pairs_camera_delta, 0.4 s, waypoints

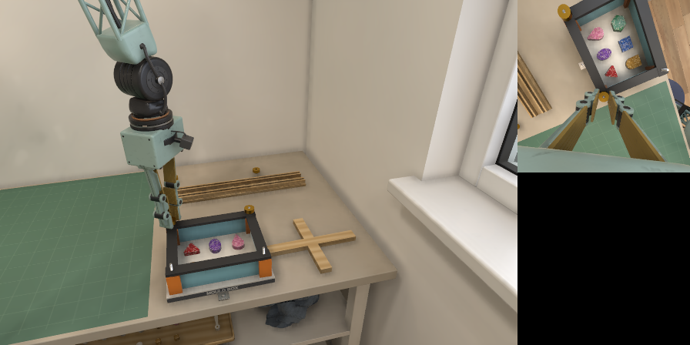R -220 105 854, 3 87 49, -33 47 -82, 24. Base. Camera 1404, -3 -87 -48

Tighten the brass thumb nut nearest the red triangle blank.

position x=+0 y=+0 z=+0 rotation rx=+1.0 ry=+32.8 rz=+18.2 grip=-24 | base forward=+0 left=+0 turn_left=+0.0
